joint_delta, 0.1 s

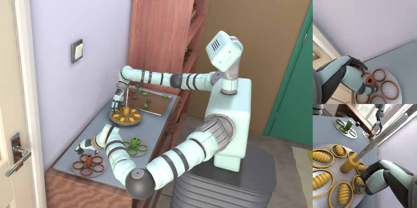R joints 59 43 -34 61 120 -92 -38, 594 -222 50, -1 1 -100, 16 99 1, 22, tips 13 22 105, 18 57 106, 4 57 106. L joints 54 67 -53 112 62 -66 102, 551 208 86, 7 -36 -93, -98 -21 0, 45, tips 13 -10 104, 18 -68 106, 4 -68 105. Torso joints 222. Base. Camera 94 1142 948, 18 -85 -50, -95 -27 12

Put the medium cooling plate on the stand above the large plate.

R505505500506506494509499t500500500i500500500m500500500 L500500500500500500500501t500500500i500499499m500500500 B500500500
